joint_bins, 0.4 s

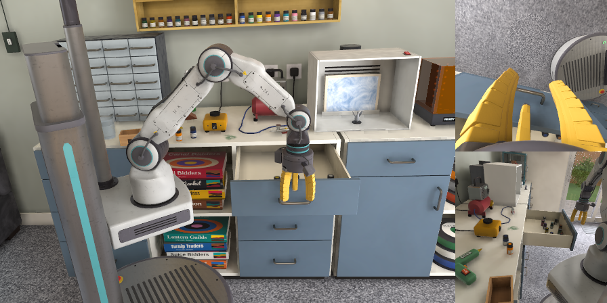R joints 37 36 97 47 -125, 415 -266 417, 0 0 -100, -100 3 0, 62. Torso joints 252. Camera -202 -1026 987, 42 82 -40, 88 -48 -5

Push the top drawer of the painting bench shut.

122 149 136 100 133 154 128
